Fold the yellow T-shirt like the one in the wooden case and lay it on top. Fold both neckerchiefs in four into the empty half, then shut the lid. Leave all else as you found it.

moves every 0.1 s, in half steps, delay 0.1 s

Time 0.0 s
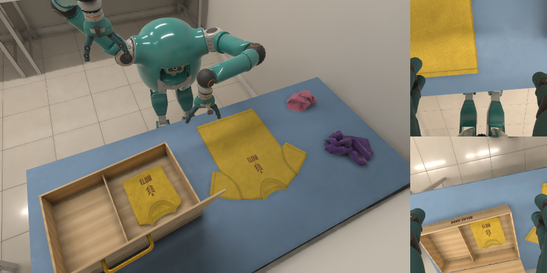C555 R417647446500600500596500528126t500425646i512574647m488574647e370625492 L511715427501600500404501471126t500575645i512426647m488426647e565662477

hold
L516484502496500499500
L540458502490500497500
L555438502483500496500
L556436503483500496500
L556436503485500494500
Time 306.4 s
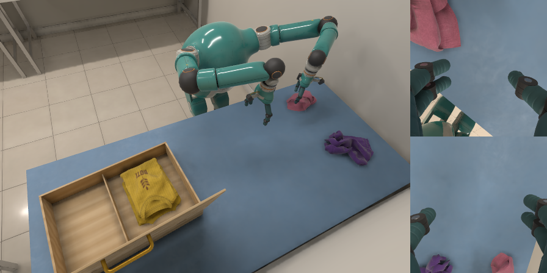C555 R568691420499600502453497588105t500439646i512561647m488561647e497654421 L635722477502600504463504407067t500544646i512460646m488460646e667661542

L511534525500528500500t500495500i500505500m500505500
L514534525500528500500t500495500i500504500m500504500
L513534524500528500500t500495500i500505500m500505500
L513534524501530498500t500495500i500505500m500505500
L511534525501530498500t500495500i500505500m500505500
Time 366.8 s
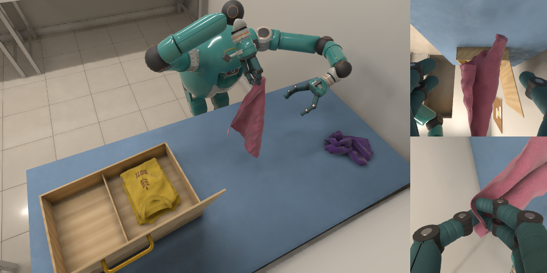C555 R554640410545571446484566574000t500498641i512505644m488504644e466640433 L614696437426558466542500409099t500559645i512442647m488443647e668680528

hold
hold
hold
hold
hold
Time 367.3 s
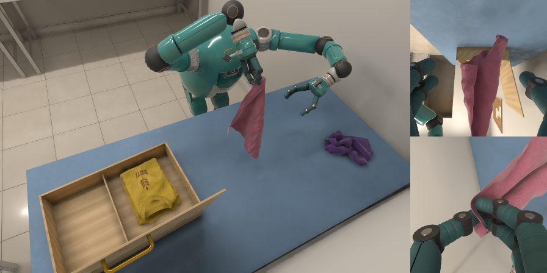C555 R554640410545571446484566574000t500498641i512505644m488504644e466640433 L614696437426558466542500409099t500559645i512442647m488443647e668680528

hold
hold
hold
hold
hold
L496502499500500503500
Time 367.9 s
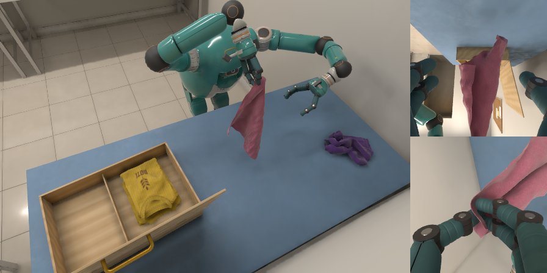C555 R554640410545571446484566574000t500498641i512505644m488504644e466640433 L614696437426558466542500409099t500559645i512442647m488443647e668680528

R501500498500496500500 L491502499t500499500i500501500m500501500
R501500498500494500500 L490502497500502503500
R500500497500494500500 L488500496498502503500t500498500i500502500m500502500
R500500497500492500500 L485502494497502505500t500495500i500502500
R500498497500490500500 L482502494498502506500t500498500i500502500m500502500
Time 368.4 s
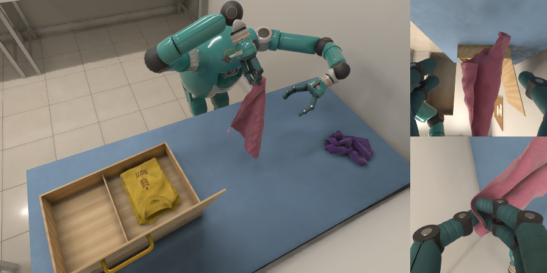C555 R554640409548571448480566573000t500498641i512505644m488504644e465641432 L611697436424555466541500409095t500556645i512444647m488444647e668682527

R500498497498488499500 L480504493498504506500t500496500i500504500m500504500
R500498497498488499500e488502503 L480504493498504506500t500499500i500502500m500502500
R501498496500486500500 L477504494497504508500t500496500i500505500m500504500
R502496497500486500500 L476502493496504509500t500499500i500502500m500501500
R501500496500486500500 L474504491496504509500t500497500i500504500m500504500
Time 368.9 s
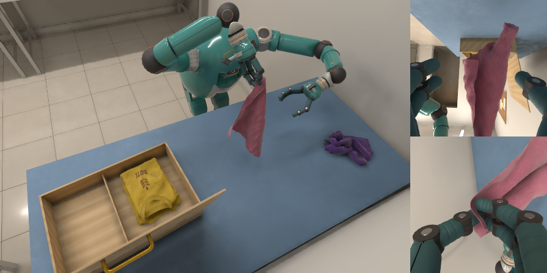C555 R555639409554571454472566569000t500498641i512504644m488504644e463642432 L605697434419549468538500407087t500552645i512448647m488448647e667685524

R501498496500484500500 L473504490499504509500t500499500i500501500m500502500
R501498496500484500500 L470504491499504509500t500497500i500504500m500504500
R501498496500484500500 L470504491496504509500t500499500i500501500m500501500
R501498496500482500500 L470504491496504509500t500496500i500504500m500504500
R501498496500482500500 L470504491497504510500t500499500i500501500m500502500
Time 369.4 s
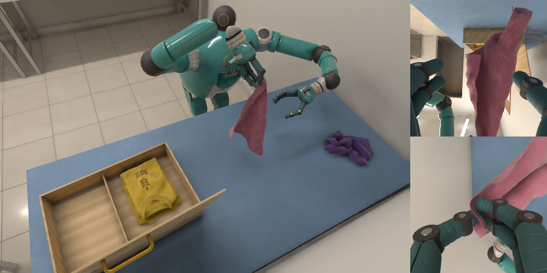C555 R555639408560571463462566564000t500498641i512504644m488504644e462644431 L597698432414541470534501406081t500550645i512451647m488451647e666690520

R502498494500482500500t500519488m500484491 L470504491497504510500t500496500i500505500m500504500
R502498494500482500500 L470504491496504509500t500499500i500501500m500501500
R501500496501482498500 L470506491496504509500t500496500i500504500m500504500
R501498496500484500500 L470506491496504509500t500499500i500501500m500501500
R501498496500484500500 L470504491496504509500t500498500i500504500m500503500
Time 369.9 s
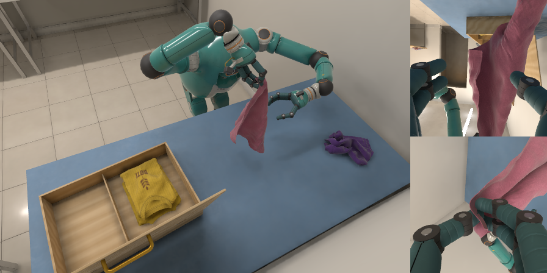C555 R555638406566571473452566557000t500498641i512504644m488504644e461646430 L588699429410532472530501405073t500546645i512455647m488455647e663695515

R502498497500484500500 L471504492497504510500t500493500i500507500m500507500
R501498496500484500500 L474504491497504510500t500499500i500502500m500502500
R501498496500486500500 L474504491497504508500t500499500
R501500496500488500500 L476504493497504508500t500502500i500498500
R502500497500488500500 L479504492497504508500t500499500i500499500m500499500
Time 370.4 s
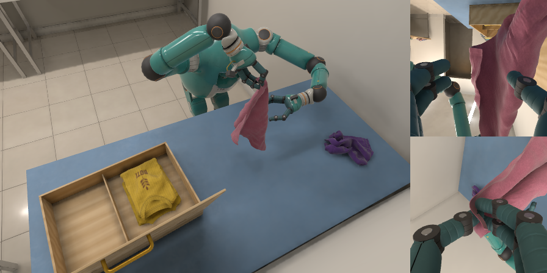C555 R556638406569571483444566550000t500498641i512504644m488504644e463648429 L581700427406524475526501403068t500543645i512458647m488458647e660700511

R502498497500488500500 L480502493498502506500t500499500m500501500
R501498498500488500500 L482502494498502506500i500501500
R500500497500490500500 L483502496498502506500
R500500497500492500500 L486502495499502504500
L490502497499502502500
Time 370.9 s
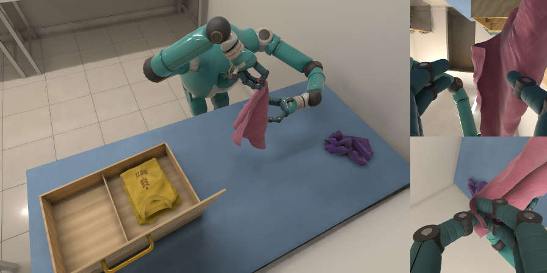C555 R556638405570571490440566544000t500498641i512504644m488504644e464648428 L576700426405518477524500403067t500543645i512458647m488458647e658704508

R501500498500496500500 L491502499499502502500
hold
hold
hold
hold
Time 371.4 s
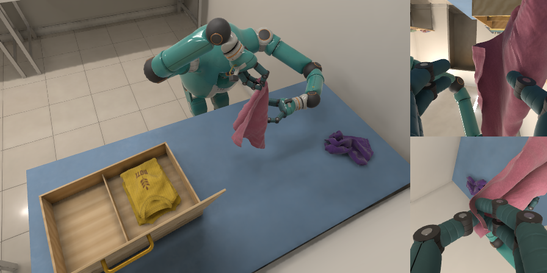C555 R556638405570571491439566543000t500498641i512504644m488504644e464648428 L575701425404517477523500403067t500543645i512459647m488458647e657705507

hold
hold
hold
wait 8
L495500497500502500500t500499500i500501500m500501500
L489500495500504500500t500494500i500504500m500504500
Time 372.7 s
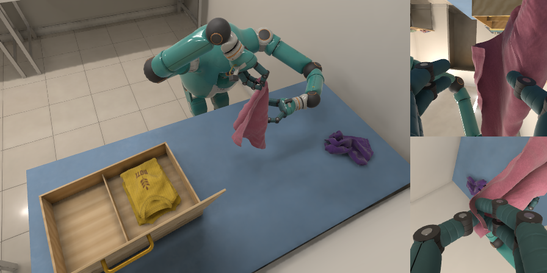C555 R556638405570571491439566543000t500498641i512504644m488504644e464648428 L575701425404517477523500403067t500543645i512459647m488458647e657705506

L483502493500506500500t500497500i500503500m500503500
L479502492500508500500t500492499i500506499m500506499
L474500489500510500500t500498500i500503500m500503500
L470500486500510500500t500493500i500505500m500505500
L469502485500510500500t500484497i500512498m500512498
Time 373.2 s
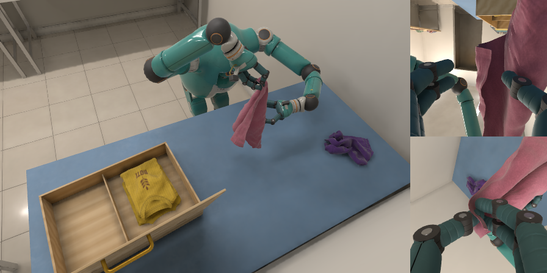C555 R556638405570571491439566543000t500498641i512504644m488504644e464648428 L569701423403517484516500401055t500536645i512464646m488464646e651705500

L468502487500510500500t500495500i500505500m500505500
L468502490i500501500m500501500e480492476
L469502495t500497500i500503500m500504500
L472502497t500499501i500502501m500503501
L475502497t500496500i500503500m500503500
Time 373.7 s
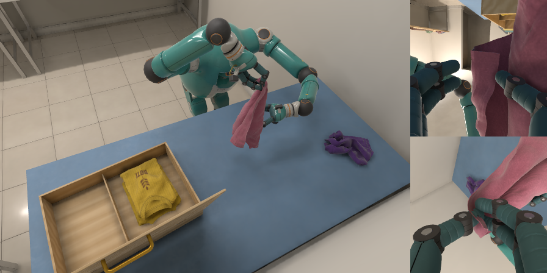C555 R556638405570571491439566543000t500498641i512504644m488504644e465648428 L561701420402517490511500401038t500527645i512471646m488472646e646704494

L481502496t500488497i500510498m500509498
R500500500 L487502498t500498500i500501500m500502500
L493500500t500492498i500506499m500507499
L497500500t500507502i500498501m500498501
hold
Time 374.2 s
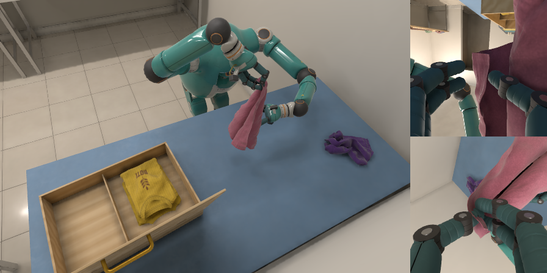C555 R556638405570571491439566543000t500498641i512504644m488504644e465648428 L557702420402517490511500401024t500519644i512477645m488478646e645704493

hold
hold
hold
hold
hold
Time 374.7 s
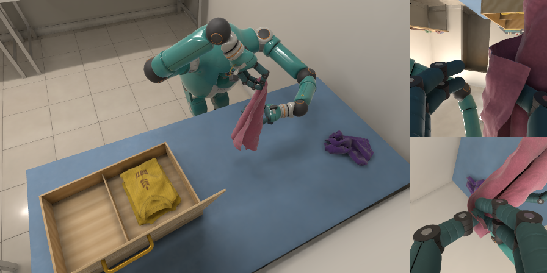C555 R556638405570571491439566543000t500498641i512504644m488504644e465648428 L557702420402517490511500401033t500526645i512475646m488476646e645704493

hold
hold
hold
Lt500498499m500501500
Lt500492498i500505499m500505499
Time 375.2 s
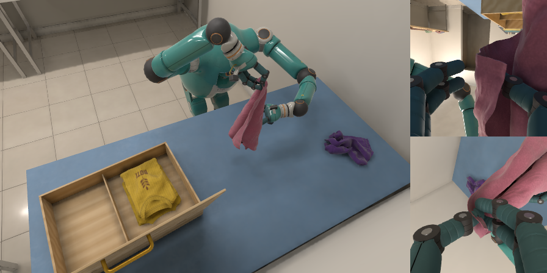C555 R556638405570571491439566543000t500498641i512504644m488504644e465648428 L557702420402517490511500401033t500526645i512475646m488476646e645704493

Lt500497499i500501500m500501500
Lt500492498i500506499m500506499
Lt500502501i500499501m500499501
Lt500495499i500504499m500505499
Lt500502502i500500501m500500501
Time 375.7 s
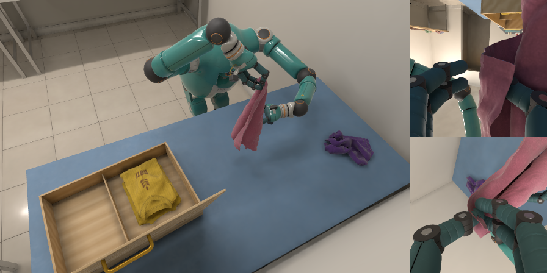C555 R556638405570571491439566543000t500498641i512504644m488504644e465648428 L557702420402517490511500401024t500520644i512479646m488479646e645704493

Lt500496499i500504499m500504499
Lt500501501i500501501m500501501
Lt500496499i500503499m500503499
Lt500490497i500507498m500508498
Lt500499500i500501500m500501500
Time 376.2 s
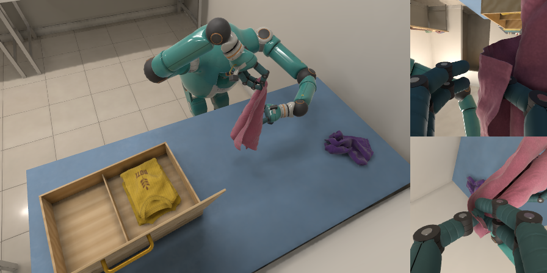C555 R556638405570571491439566543000t500498641i512504644m488504644e465648428 L557702420402517490511500401017t500517644i512482646m488483646e645704493

Lt500495499i500505499m500505499
Lt500503502i500497501m500498501
Lt500495499i500503499m500504499
Lt500502502i500500502m500499502
Lt500497499i500502500m500502500
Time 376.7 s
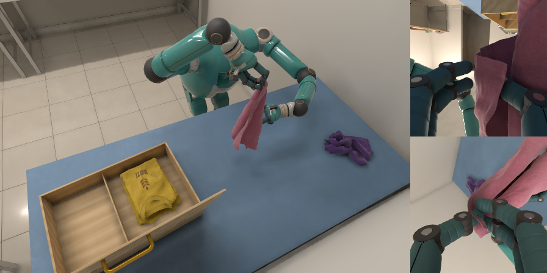C555 R556638405570571491439566543000t500498641i512504644m488504644e465648428 L557702420402517490511500401008t500512644i512485645m488487645e645704493

Lt500489495i500509497m500509497
Lt500502501i500499500m500499500
Lt500498500i500502500m500502500
Lt500494498i500505499m500505498
Lt500488494i500510496m500510496
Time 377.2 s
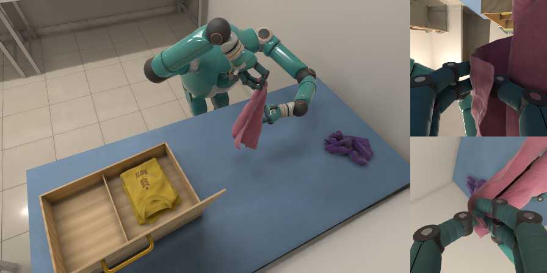C555 R556638405570571491439566543000t500498641i512504644m488504644e465648428 L557702420402517490511500401003t500509643i512489645m488490645e645704493

Lt500488494i500511496m500511496
Lt500487493i500512495m500512495
Lt500482490i500515493m500515493
Lt500481489i500516493m500516492
Lt500480488m500517492
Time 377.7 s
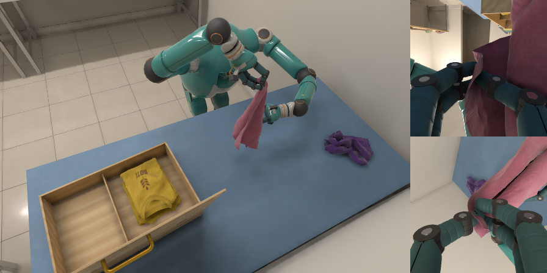C555 R556638405570571491439566543000t500498641i512504644m488504644e465648428 L557702420402517490511500401000t500504641i512494643m488494644e645704493

hold
Li500516492
Lt500480487m500517491
hold
hold
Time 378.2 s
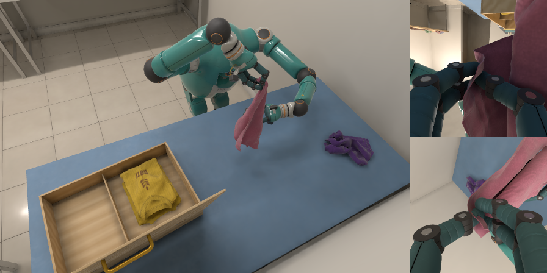C555 R556638405570571491439566543000t500498641i512504644m488504644e465648428 L557702420402517490511500401000t500503642i512494644m488495644e645704493

hold
hold
hold
hold
hold
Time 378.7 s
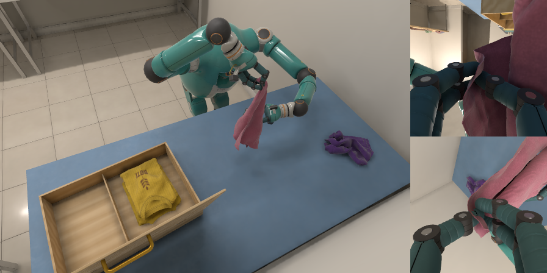C555 R556638405570571491439566543000t500498641i512504644m488504644e465648428 L557702420402517490511500401000t500503642i512494644m488495644e645704493

R500500500502500501500 L503498502500500497500
R497500500502502501500 L508496503501498496500
R497502500500504503500 L511494505499498494500
R496504502500504503500 L514494508500498493500
R496504502502504501500 L516492509501496491500
R496504502502504501500 L516492509501496488500
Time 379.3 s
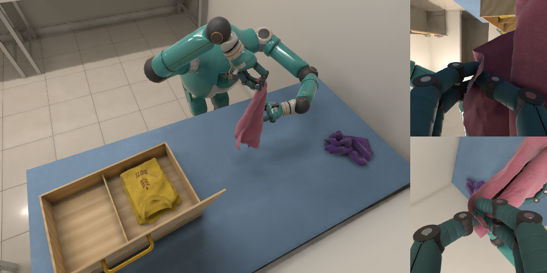C555 R556638405569572490439565546000t500498641i512504644m488504644e464648428 L560701421403522488512500401000t500503642i512494644m488495644e648700495

R496504502502506504500 L519490508501496488500i500516492
R494504501502506504500 L522490511502494487500
R494506501502506504500 L523488512500494486500
R494506501502508504500 L525486513500494483500
R493506503502508504500 L527488514500494483500
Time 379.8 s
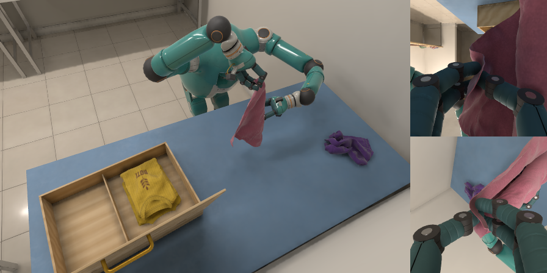C555 R554640405566574487440562550000t500498641i512504644m488504644e464648428 L565698424408534483517498402000t500503642i512495644m488495644e653691500

R492506501502508504500e493494507 L528486515502494484500
R493506503504508505500 L528484515503494482500
R493506503505508503500 L528484515502494480500
R495508504504510505500 L528484515501492478500m500518491
R493510503504510505500 L530484517501492478500i500516492
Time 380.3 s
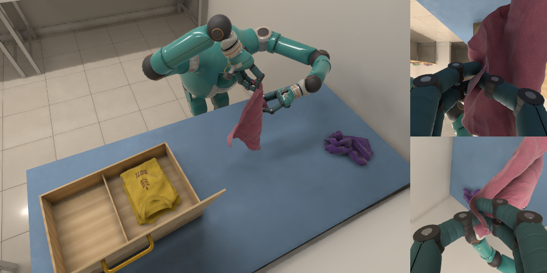C555 R552641406562577485442558557000t500498641i512504644m488504644e463647430 L573695428416550478523496403000t500503642i512495644m488495644e657680506

R494508505504510505500 L532482518501492478500
R492508504504510505500 L532480518502492477500t500480487
R495510504504512505500 L532480518502492477500i500516492
R495512504504512505500 L532480518502492477500
R495514507504510505500 L531478515502492477500
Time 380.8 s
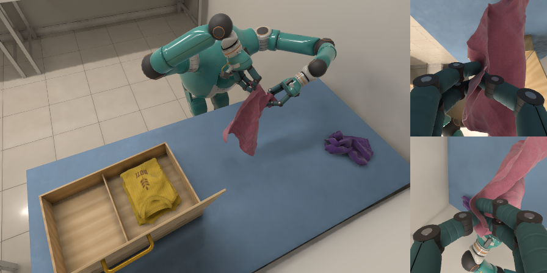C555 R550644407556580481446553565000t500498641i512504644m488504644e462646430 L583690432430566472530491405000t500503642i512495644m488495645e659669512

R497516508504510505500 L530476514502492477500m500518490
R497516508505512506500 L528474515502490477500i500516492
R497514508505512506500 L528476515502490477500
R497514508504510505500 L528476515502492477500
R500518507504510505500 L528474513502492477500
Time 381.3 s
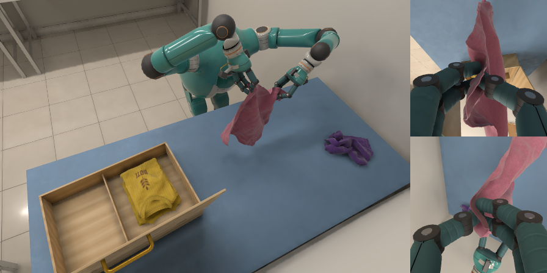C555 R549648409550584479450548572000t500498641i512505644m488504644e462646430 L591684436449580468535486407000t500503641i512495644m488495645e657659516

R501518508504510505500 L525474510502490477500
R503518510504510505500 L522474511502490477500
R503518510504510505500 L522474511502492477500
R501518508504512505500 L522474511502492477500
R501518508504510505500 L520476510502492480500
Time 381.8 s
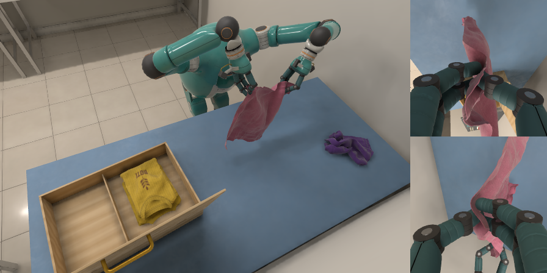C555 R550653411544587478455543578000t500498641i512505644m488503644e463646430 L599677439470589466539479410000t500502641i512495644m488495645e654650518

R503518510504510505500 L519476508501492481500
R503518510504510505500 L519478508501494481500e484470506
R503516510504508505500 L517478507501494481500
R503514510504508505500 L514478508503494482500
R504514508502508504500 L513482507502494484500
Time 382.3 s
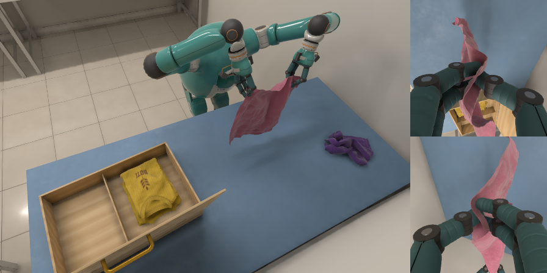C555 R550658414538590477460538583000t500498641i512505644m488503644e465645430 L604671441489593466540473413000t500502641i512495644m488495645e650643519

R503514507502506504500 L514482505500494486500
R503514507503506502500 L514482505500494486500
R503512507503506502500 L511484505500494486500
R504510505502506504500 L509488504501496488500t500481488
R502508504 L508488503501496491500
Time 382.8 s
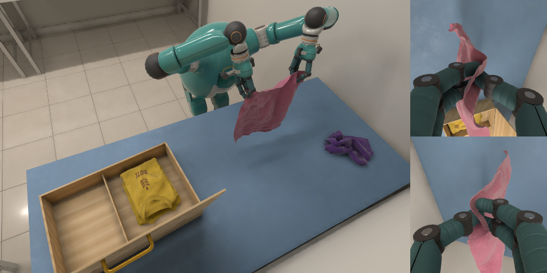C555 R551662415534591477464535587000t500498641i512505644m488503644e467645429 L608666443503594466541468415000t500502641i512495644m488495645e647639519

R502508504502504501500 L508490503501496491500
R500508503502504501500 L506492502500498493500i500516492
R500506503 L505492503499498494500
R500502503
R502500501500502500500
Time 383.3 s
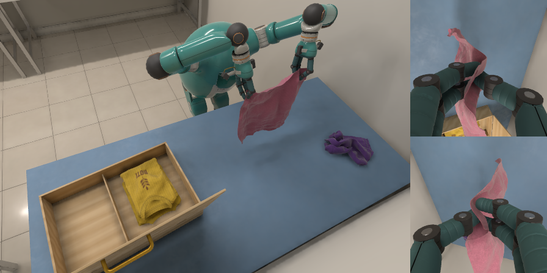C555 R551664416532592477466534588000t500498641i512505644m488503644e467645429 L610664444510594466541465416000t500502641i512495644m488495645e645637519

Re499494504
R500500500
hold
hold
hold
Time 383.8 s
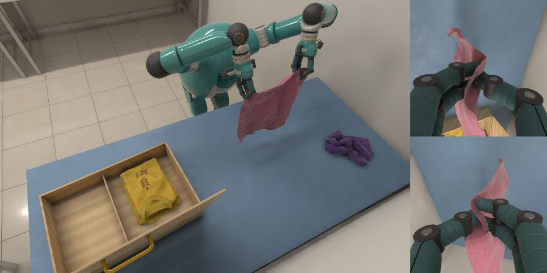C555 R551664416531592477467534588000t500498641i512505644m488503644e467644430 L610664444510594466541465416000t500502641i512495644m488495645e645637519

hold
hold
hold
hold
R497502505502500501500 L498504506503500500500
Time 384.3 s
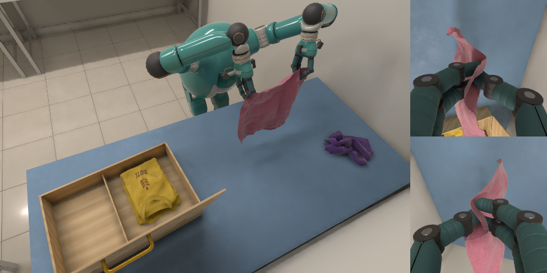C555 R551664416531592477467534588000t500498641i512505644m488503644e467644430 L610664444510594466541465416000t500502641i512495644m488495645e645637519

R493506513 L493506513
R490508520502500501500 L492508519502500501500
R489510526503498502500 L489512526503500502500
R485512531504498501500 L487516532
R483514534504500501500 L484516536504500501500
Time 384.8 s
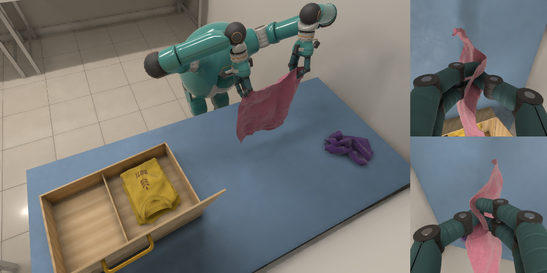C555 R549666422531593479466531589000t500498641i512505644m488503644e464645430 L607667450509595469542468415000t500502641i512495644m488495645e647638521

R479514539505500503500 L482518539506500502500
R480516542505498503500 L481520540505502503500
R480518545506498502500 L481522543505502503500
R479518544506498502500 L480522545508500503500
R479518544508500503500m500485492 L480520545506500502500e506496519
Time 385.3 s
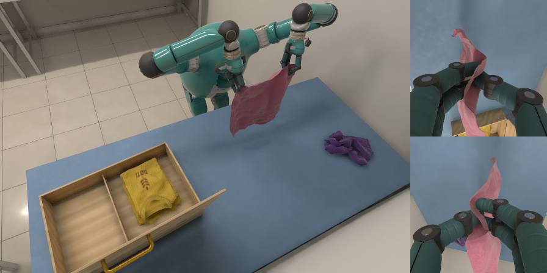C555 R543671434529594483464527589000t500498641i512505644m488503644e459646432 L602672461507596473542473413000t500502641i512495644m488495645e650639525

R480520542508500503500 L481522540506500502500
R483524537505498503500 L483526537506500502500
R486528530505498503500 L486530530507500505500
R488526523506498502500t500520488 L488526523505500503500
R490522520506500502500 L490522520506500502500
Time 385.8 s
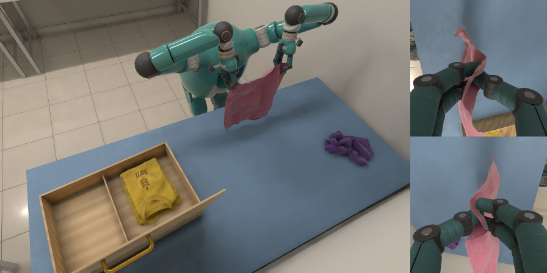C555 R539677443527596488463522590000t500498641i512505644m488503644e455648433 L598679470505597478542478412000t500502641i512495644m488495645e652639529

R491518516503500502500 L493518517
R495514511i500482490m500484491e491498506 L495514511503502502500
R498508506502500501500 L498508506
hold
L500500500
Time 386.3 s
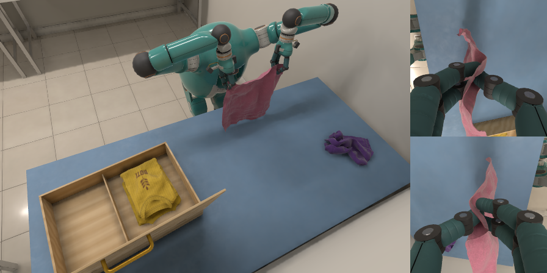C555 R537680446526596490463519591000t500498641i512505645m488503644e454648433 L597682473504598480542480411000t500502641i512495644m488495645e653640529

hold
hold
hold
hold
hold
R501504496 L501504496
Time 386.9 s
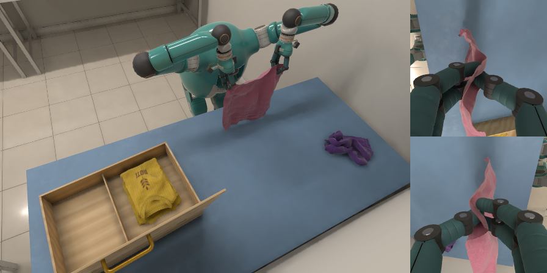C555 R537680446526596490463519591000t500498641i512505645m488503644e454648433 L597682473504598480542481411000t500502641i512495644m488495645e653640529

R504508491 L504508491
R505512486502498501500 L508512486
R507514483 L509514484502500501500
R510516480503500500500 L510516480
R511520478503500500500 L509518477503500500500
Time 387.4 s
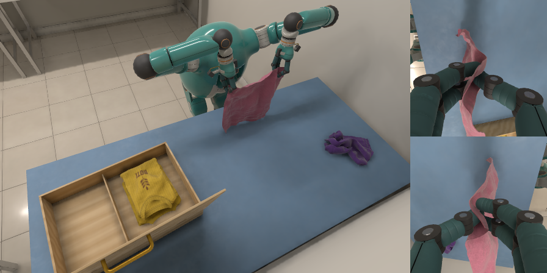C555 R539684442525596492462518591000t500498641i512505645m488503644e454649432 L599685469503598481542481411000t500502641i512496644m488495645e653642527

R510522475503500502500 L511522474504500501500
R513524472503500502500 L514524470503500502500
R515526469 L515526469503500502500e502510487
R516528467502498501500 L515528469
R516530464503500502500 L517528466502500501500
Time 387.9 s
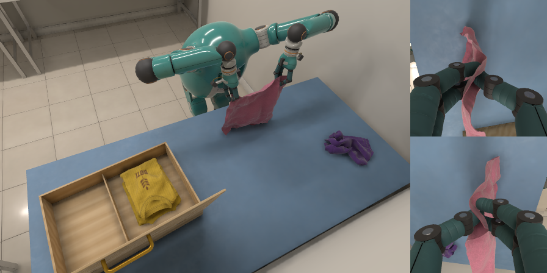C555 R543690434524597494461515591000t500498642i512505645m488503644e457652429 L602692462502599484542485411000t500502641i512496644m488495645e654645523

R517530463 L518530461502500501500
R518530461502500501500 L519530460502500501500
R518532461502498501500 L519530460502500501500
R517532458 L519532460502500501500
R519532457503500500500 L520532458503500500500
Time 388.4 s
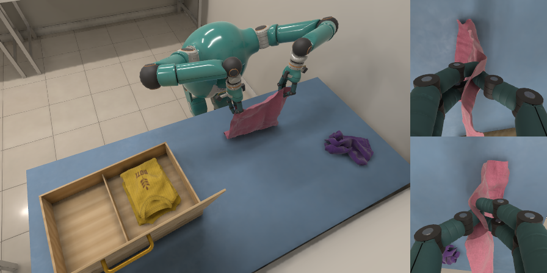C555 R548699423523597497460513591000t500498642i512505645m488503644e461656426 L607700451500599486542488410000t500502641i512496644m488495645e654651516

R520532458 L520532458503500500500
R519532460502500501500 L519532457502500501500
R519532460e521506491 L520532458
R519532460502500501500 L519532460502500501500e492514477
R516530460 L518530461
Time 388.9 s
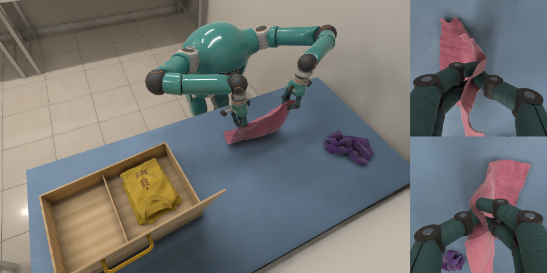C555 R553707412522598499460510591000t500498642i512505645m488503644e466659422 L612709440500599489542490410000t500502641i512496644m488495645e652656509

R515530462 L517528463
R516530464 L518530464
R517528466 L516526464
R515526469 L515526469
R513524472 L514524470
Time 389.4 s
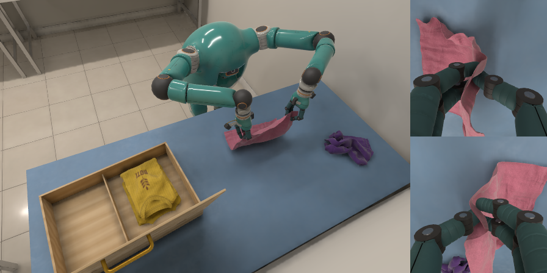C555 R557715402522598500460509591000t500498642i512505645m488503644e472663419 L617717430499599489542490410000t500502641i512496644m488495645e650661503

R511522474 L511520474
R510520475 L510520475
R511516478 L510516480
R508514481 L510514483
R507512487 L508512486
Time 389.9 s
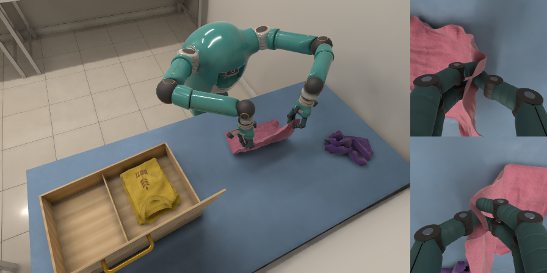C555 R560720396522597499460510591000t500498642i512505645m488503644e476665418 L620722424500599489542490410000t500502641i512496644m488495645e648664499

R504508491 L505510489
R502504494 L502504494
hold
hold
hold
hold
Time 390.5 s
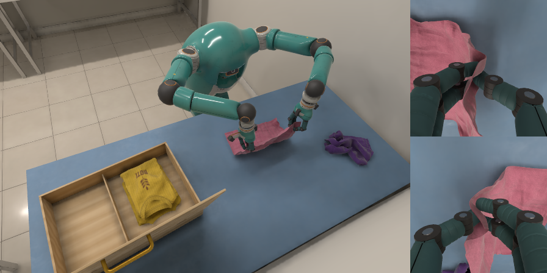C555 R561722395522597499460510591000t500498642i512505645m488503644e476666417 L620723422500599489542490410000t500502641i512496644m488495645e647665498

hold
R498502506499500502500 L499502504
R498504513498500503500 L497504510
R496504519499500504500 L496506517501502498500
R493506524498502506500 L495508521
R491508530497502508500 L493510527501502498500
